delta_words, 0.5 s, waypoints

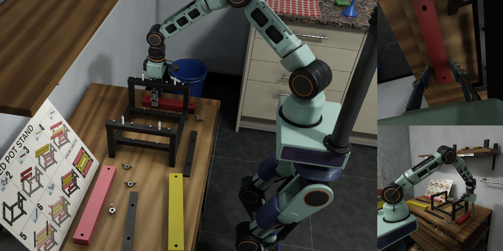R -77 1015 1404, 0 100 0, -17 1 -98, 55. Base. Camera 1064, 3 64 77, 100 -5 0

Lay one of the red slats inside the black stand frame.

R right 0 close 22 B500500500
